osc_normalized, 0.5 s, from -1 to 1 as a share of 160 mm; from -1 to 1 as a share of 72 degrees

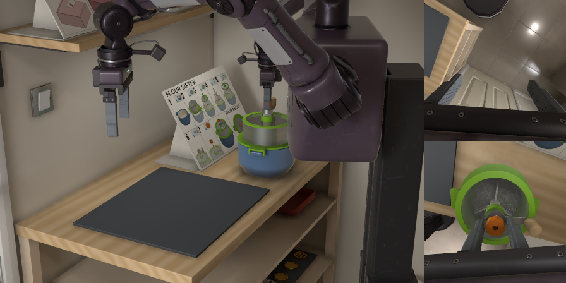R 181 -733 238, -1 0 -100, -7 -100 0, 37. L 492 144 465, 0 0 -100, 0 100 0, 110. Base. Camera 198 1490 927, 7 -93 -35, -100 -7 0

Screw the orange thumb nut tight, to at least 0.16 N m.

[0.003, 0.002, 0.001, 0.001, -0.001, 0.178, 0.55, 0.000, 0.000, 0.000, 0.000, 0.000, 0.000, -1.00, 0.000, 0.000, 0.000]
